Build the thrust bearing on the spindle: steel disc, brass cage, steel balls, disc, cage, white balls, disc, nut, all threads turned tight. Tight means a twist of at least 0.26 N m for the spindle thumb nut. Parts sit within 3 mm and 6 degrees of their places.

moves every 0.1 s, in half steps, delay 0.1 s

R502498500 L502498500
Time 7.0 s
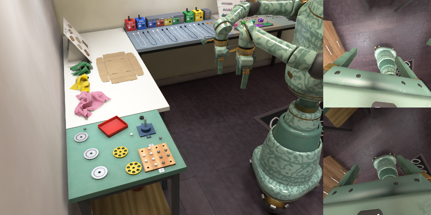C536 R568668561500600500506500600110e615606616 L580652500500600500506500600110e632611453

L509498498
L522498495
L544500488
L567500479500498500500
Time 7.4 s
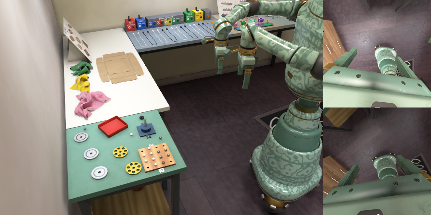C536 R568668561500600500506500600110e615606616 L583652499500600500506500600110e633611452

L585498473500496500500
L595498471500496500500
L602498471500496498500
R500500500 L604498469500496498500
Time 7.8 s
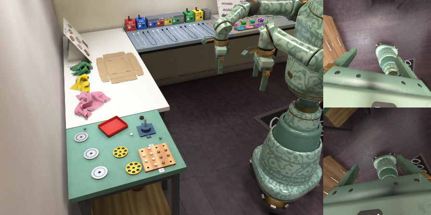C536 R568668561500600500506500600110e615606616 L600652494499600500504500600110e645610441

L600498468499496498500
L595500471499496498500
L584500475
L569500479500498498500
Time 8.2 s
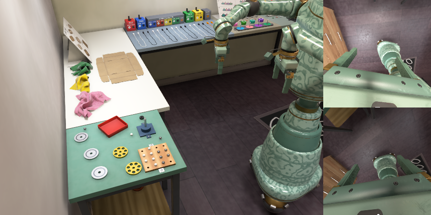C536 R568668561500600500506500600110e615606616 L620652488499600500501500600110e661610432

L549498485
L531498491
L515500495
L506500499
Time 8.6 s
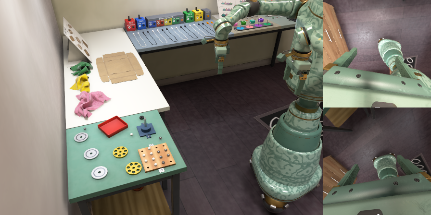C536 R568668561500600500506500600110e615606616 L629652485500600500501500600110e672611428

hold
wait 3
R500500498498502500500
R501502496494506501500
R500504492490510500500
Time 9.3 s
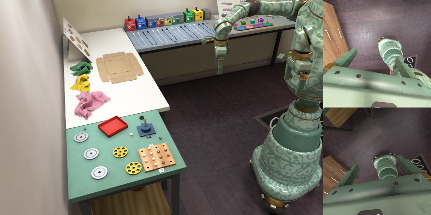C536 R568668560500600499507501600110e615607616 L630652485500600500501500600110e672611428

R499504487486512499500e501502515
R497506485482516500500e498502518
R496504481476522498500e498506526
R497504477472528495500e497514528
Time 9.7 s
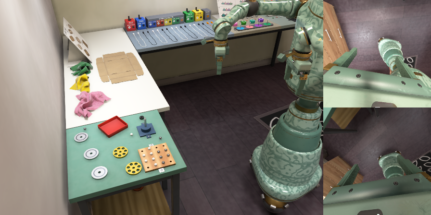C536 R567670558500599488517512598110e614608620 L630652485500600500501500600110e672610428

R496500472468532495500e498514533
R495496470463536491500e498518536
R493488468458542488500e499516541
R491482467454546485500e502518546
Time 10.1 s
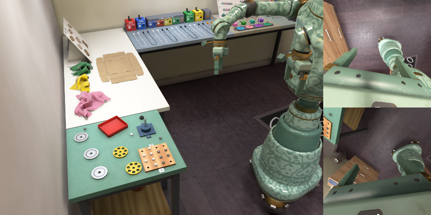C536 R566670553500595468538530588110e614610625 L630652485500600500501500600110e672611428

R487472468449552480500e503520548
R483464469444558474500e505522550
R480452473442560468500e505522548
R482440471438562457500e508522545
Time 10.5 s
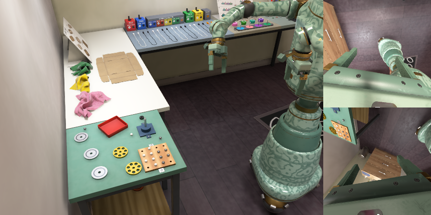C536 R563663545493575434575548546110e615615637 L630652485500600500501500600110e672611428

R486428464433562445500e506520534
R493418451430560432500e507516522
R502414441430556422500e501512504
R505414435432548412500e500508492
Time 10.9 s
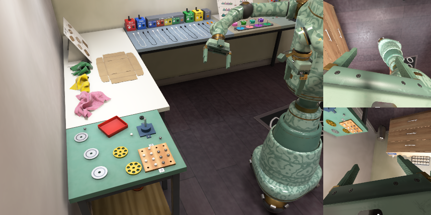C536 R560650538484547413597524496110e616617641 L630652485500600500501500600110e672611428

R507422436434542404500e496506481
R501430443436540398500e495506476
R495444452439540391500e496506474
R493460459440538387500e497506477
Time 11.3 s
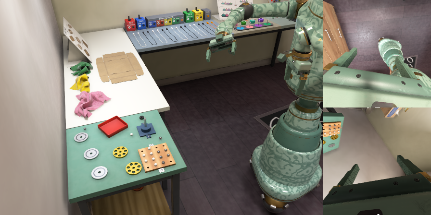C536 R560632524473514405575441470110e615618636 L630652485500600500501500600110e672611428

R491476467443536384500
R490498473448536381500
R493514478453538378500e498502475
R502534482457538377500e498498475
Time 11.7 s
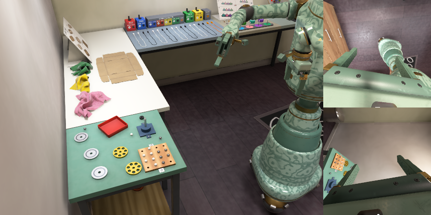C536 R558629518456508410495400493110e614619631 L630652485500600500501500600110e672611428

R507548489463540380500e500498482
R502558509469546386500e499500485
R486562544478556394500e500496500
R467562589488566405500
